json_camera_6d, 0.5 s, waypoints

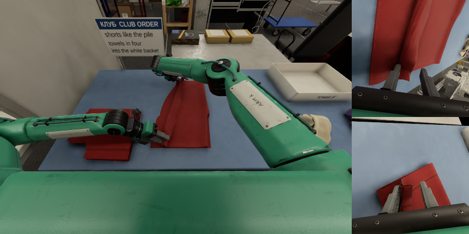R 51 -247 770, 70 16 70, 71 -15 -68, 41. L -58 100 529, 71 39 58, 70 -41 -58, 41. Base. Head 0 55. Camera 534, 0 -57 -82
{"right": {"position": [0.051, -0.247, 0.770], "rotation": [0.006, -0.976, 0.217, 0.714, -0.148, -0.684], "gripper": 0.041}, "left": {"position": [-0.058, 0.100, 0.529], "rotation": [-0.010, -0.824, 0.567, 0.702, -0.409, -0.582], "gripper": 0.041}, "base": [0.000, 0.000, 0.000], "head": [-0.002, 0.959]}

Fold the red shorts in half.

{"right": {"position": [-0.009, -0.262, 0.686], "rotation": [0.012, -0.970, 0.241, 0.862, -0.112, -0.494], "gripper": 0.066}, "left": {"position": [-0.140, 0.051, 0.469], "rotation": [-0.002, -0.826, 0.563, 0.837, -0.309, -0.451], "gripper": 0.066}, "base": [0.000, 0.000, 0.000], "head": [-0.002, 0.959]}
